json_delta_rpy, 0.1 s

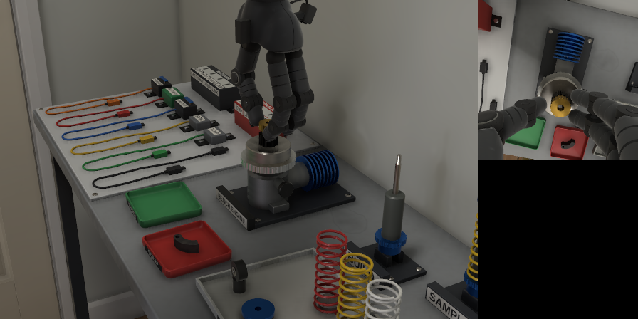R 570 284 141, 1 0 -100, 47 -88 0, 30, tips 0 -27 177, 15 26 178, -15 26 178. Camera 421 -615 529, 11 89 -45, 99 -12 -1

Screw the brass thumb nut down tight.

{"arm": {"position": {"x": -0.9, "y": -0.5, "z": -0.1}, "rotation": {"roll": 0.0, "pitch": 0.0, "yaw": 9.1}}}
